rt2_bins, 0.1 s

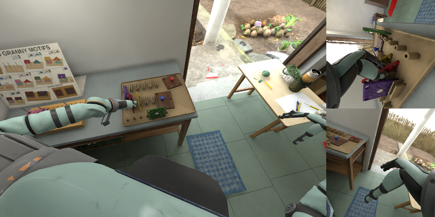R 421 -338 175, -15 40 -91, 94 34 0, 81, tips 13 -10 103, 18 89 104, 3 90 105. L 390 331 49, 53 20 -82, -47 88 -9, 7, tips 13 -30 104, 18 -49 105, 4 -49 105. Base. Head 20 54. Camera 102 25 618, 48 20 -85, 34 -94 -3

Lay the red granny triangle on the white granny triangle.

0 128 128 128 128 128 128 0 128 128 128 128 128 128 128 128 128 128 128 128 128 128 128 255 127 127 128 128 131 128 128 130 128 128 128 128 128 128
